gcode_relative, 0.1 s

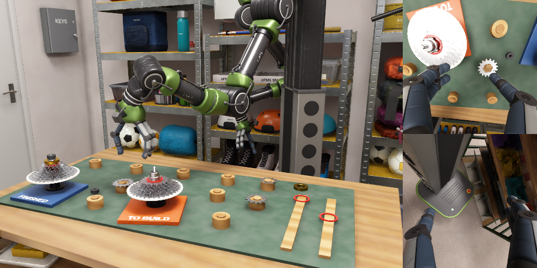R 92 -143 844, -4 56 -82, 63 65 42, 126, tips 0 -75 146, 12 74 147, -12 74 147. L 561 534 1054, -1 1 -100, 89 -45 -1, 72, tips 0 45 145, 12 -44 147, -12 -44 147. Base. Camera 427 1541 1352, -6 -97 -24, -100 7 -2

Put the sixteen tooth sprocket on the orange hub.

T2 G91 G1 X9.9 Y-12.3 Z-14.8 A0.0 B0.2 C1.7 S72.4
